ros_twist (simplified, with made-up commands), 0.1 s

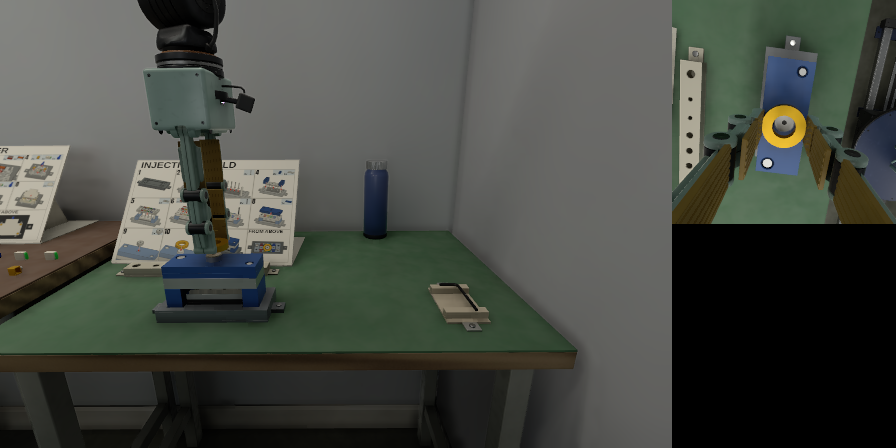R 618 -294 925, 0 0 -100, -100 2 0, 48. Base. Camera 97 -494 1089, 96 -1 -28, -1 -100 -1

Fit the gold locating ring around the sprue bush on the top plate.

twist: {linear: {x: 0.000, y: 0.000, z: -0.041}, angular: {x: 0.00, y: 0.00, z: 0.00}}
gripper: {position: 0.046}
cmd_vel: {linear: {x: 0.000, y: 0.000}, angular: {z: 0.00}}
